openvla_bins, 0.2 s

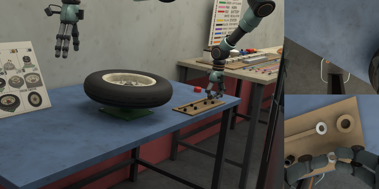R 363 20 1907, -8 96 27, 80 -10 59, 8, tips 0 -13 129, 12 12 130, -12 12 130. L -237 -146 1229, -9 96 27, 14 -25 96, 126, tips 0 75 145, 12 -74 147, -12 -74 147. Base. Camera 528, 9 -96 -27

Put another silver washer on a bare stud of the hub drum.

103 115 108 130 112 123 0 128 128 128 128 128 128 128 128 128 128 128 128 128 128 128 255 128 128 128 128 128 128 128 128 128 128 128 128
